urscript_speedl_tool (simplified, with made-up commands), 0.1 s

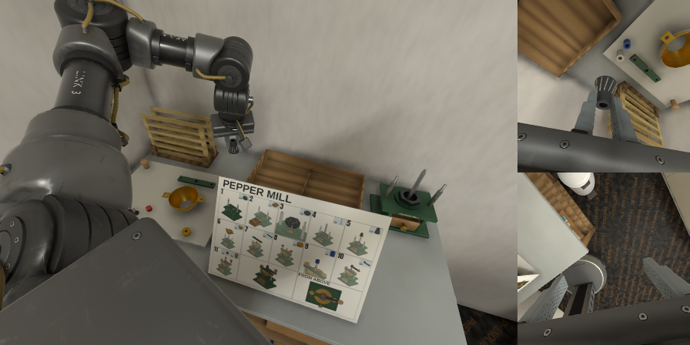R 584 355 16, 0 100 0, 74 0 -67, 110. L -79 433 587, -9 90 43, -98 0 -21, 21. Base. Head 42 44. Camera 1520, 0 70 72, 100 0 0

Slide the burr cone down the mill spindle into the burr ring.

right: speedl(in_tool([0.000, 0.000, 0.000, 0.00, 0.00, 0.00]), a=5)
right: rq_move(0)
left: speedl(in_tool([0.000, 0.000, 0.000, 0.00, 0.00, 0.00]), a=5)
left: rq_move(255)
set_base([0.000, 0.000, -0.62])
set_head([0.00, 0.00])
